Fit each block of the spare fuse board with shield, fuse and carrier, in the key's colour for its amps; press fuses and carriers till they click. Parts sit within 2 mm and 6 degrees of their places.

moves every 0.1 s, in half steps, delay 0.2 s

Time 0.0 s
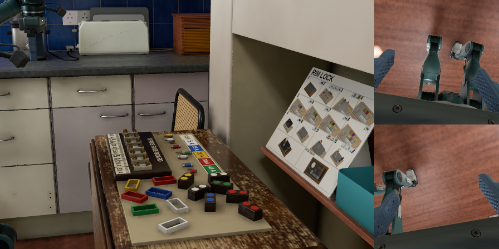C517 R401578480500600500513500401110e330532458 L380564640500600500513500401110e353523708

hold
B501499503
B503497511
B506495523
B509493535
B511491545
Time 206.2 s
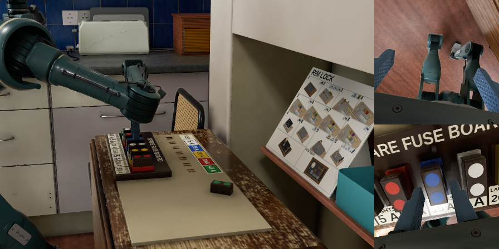C517 R460624622500600501521501402039e471578546 L358564668500600500581500441110e290523695

R565500429500516500500
R569500424500518500500
R571500424500518500500
R569500425500518500500
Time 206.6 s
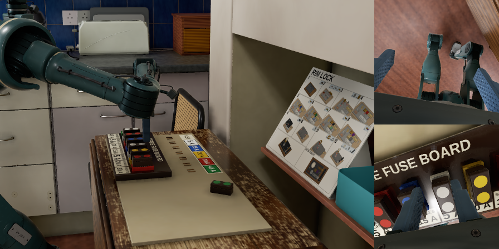C517 R472623608500600500510500401039e470569531 L358564668500600500581500441110e290523695

R569500425500518500500
R569500424500518500500
R571500424500518500500
R569500425500518500500
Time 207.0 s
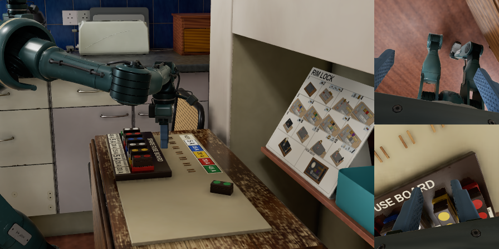C517 R487623592500600501497501400039e466558519 L358564668500600500581500441110e290523695

R569500425500518500500
R569502425500518500500
R569508424500518500500
R569520425500518500500
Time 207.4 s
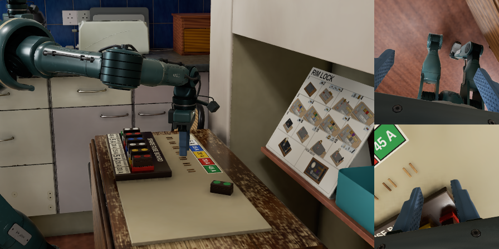C517 R502623576500600501483501401039e463549513 L358564668500600500581500441110e290523695

R569528425498518500500
R562534433498518500500
R553532444500514498500
R537524462500508498500
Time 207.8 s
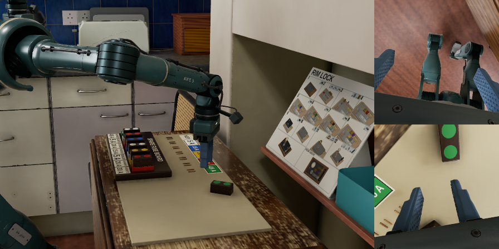C517 R517628560499600500470500405039e463550513 L358564668500600500581500441110e290523695

R518516480500504498500
R507508493
R502502498498502500500
hold
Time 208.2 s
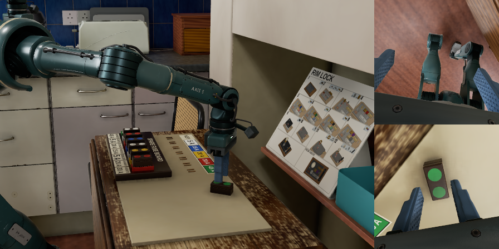C517 R523633553500600501465501406039e464551514 L358564668500600500581500441110e290523695

R500500500500500500500
hold
hold
R500510500
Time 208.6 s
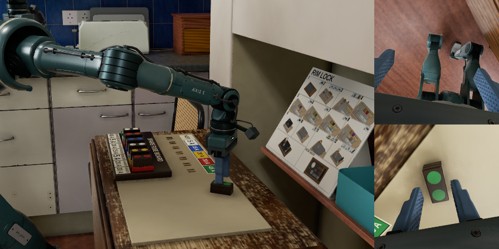C517 R523633553500600500464500407039e464552514 L358564668500600500581500441110e290523695

R500522500
R500528502
R500526502
R500518500
